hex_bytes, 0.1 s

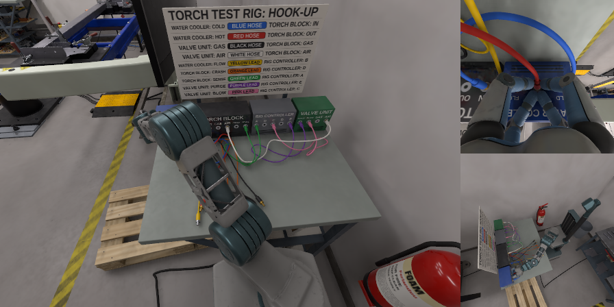R -260 600 666, -7 72 69, -75 -49 44, 14, tips 0 -22 156, 21 0 156, 0 11 152, -10 0 151. Base. Head -6 49. Camera 687, 0 75 66, 100 0 0

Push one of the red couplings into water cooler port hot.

7DF80378F800800800E7B8008008008008008008008008007F2800803800800800800800
